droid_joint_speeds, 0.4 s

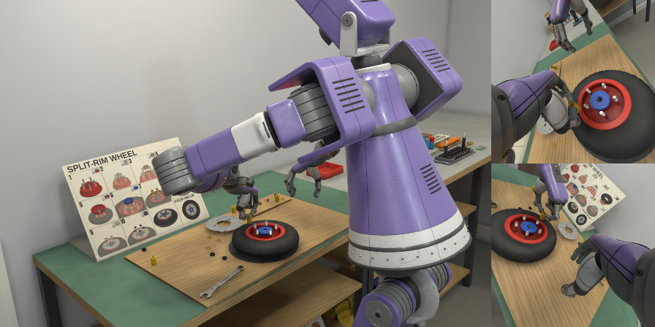R joints 59 70 -79 131 32 -48 46, 355 -176 123, 0 0 -100, 87 49 0, 59, tips 15 10 124, 21 84 125, 4 84 125, -13 84 121. L joints 75 39 -92 102 69 -39 -9, 407 20 89, 1 0 -100, -30 95 0, 3, tips 17 -33 106, 19 -58 108, 6 -44 63, -10 -43 56. Torso joints 515. Base. Camera -591 967 709, 69 -65 -31, -70 -71 -5

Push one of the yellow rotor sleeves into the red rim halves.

[0.00, 0.00, 0.00, 0.00, 0.00, 0.00, 0.00, 0.39, 0.000, 0.000, 0.000, 0.000, 0.000, 0.000, 0.000, 0.000, 0.000, 0.000, 0.000, 0.000, -0.02, 0.01, -0.01, 0.10, -0.05, -0.02, 0.02, 1.00, 0.000, 0.000, 0.000, 0.000, 0.000, 0.000, 0.000, 0.000, 0.000, 0.000, 0.000, 0.000, 0.000, 0.000, 0.000, 0.000]
